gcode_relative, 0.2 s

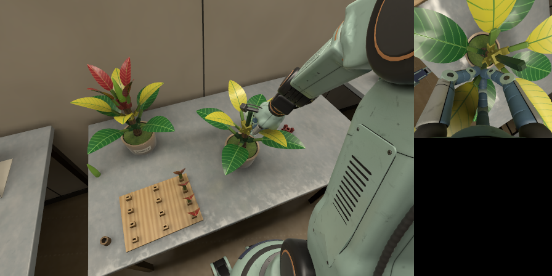R 403 -138 272, 31 8 -95, 53 -84 10, 4, tips 0 -13 146, 2 1 145, -12 6 145. Base. Head -20 53. Camera 41 184 811, 57 -21 -80, -34 -94 0

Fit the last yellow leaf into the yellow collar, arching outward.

G91 G1 X0.9 Y-1.3 Z-2.5 A0.0 B0.0 C0.0 S0.1
M100 (thumb) 0.0 1.0 0.0
